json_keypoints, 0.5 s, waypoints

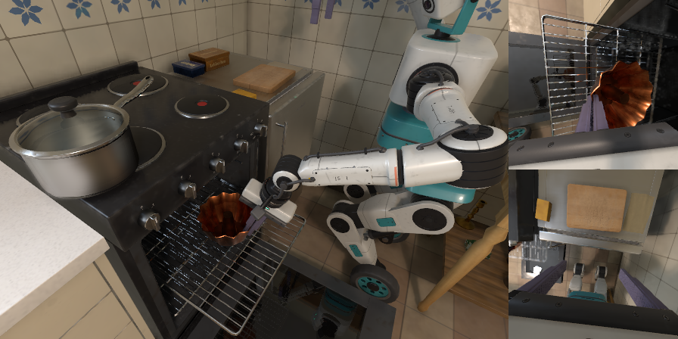R 441 12 1105, 0 0 -100, 0 -100 0, 128. L 341 620 663, 35 3 -94, 93 14 35, 3. Camera 102 1008 1246, 40 -67 -63, -85 -53 3
{"right": {"points": [440.4, 11.6, 1225.3, 440.6, 85.7, 1105.4, 440.6, -62.3, 1105.2]}, "left": {"points": [298.9, 616.7, 775.3, 351.5, 621.5, 666.9, 330.6, 618.3, 659.0]}}

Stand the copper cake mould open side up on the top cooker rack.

{"right": {"points": [440.3, 11.4, 1225.4, 440.4, 85.4, 1105.4, 440.4, -62.6, 1105.3]}, "left": {"points": [320.1, 613.8, 733.8, 372.6, 618.7, 625.5, 354.0, 615.8, 618.2]}}
